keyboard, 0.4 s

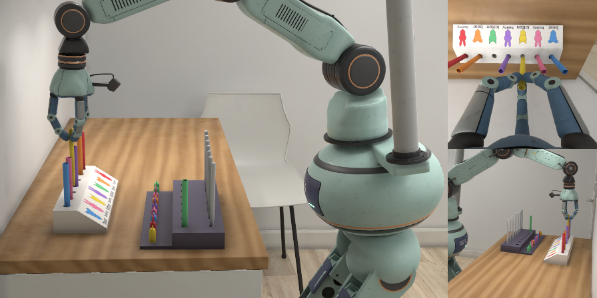R -326 373 1507, -3 100 1, -43 -1 -90, 5, tips 0 -10 146, 7 4 146, -11 6 146. Base. Camera 558, 0 26 97, 100 -2 0

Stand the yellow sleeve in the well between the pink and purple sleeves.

> f30 x5
